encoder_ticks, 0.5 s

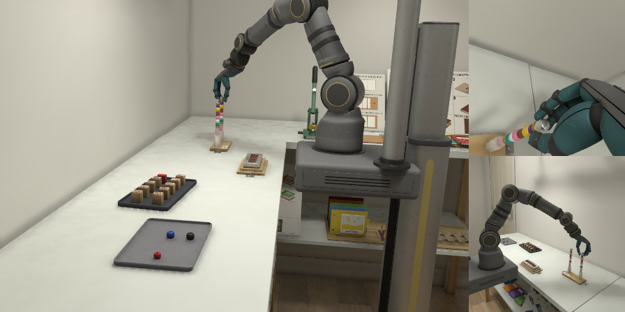R joints 19 21 -27 99 19 28 -14, 444 -331 968, -2 1 -100, 74 -67 -3, 13, tips 12 27 104, 21 52 105, 5 52 105. Torso joints 517. Base. Camera 182 1403 1174, 12 -97 -23, -99 -13 3
2265,2282,1739,3178,2263,2361,1892,13,12,27,104,21,52,105,5,52,105,517,0,0,2048

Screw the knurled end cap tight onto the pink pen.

2653,2467,2055,2861,2491,2822,1003,14,13,28,104,20,52,105,5,52,105,517,0,0,2048
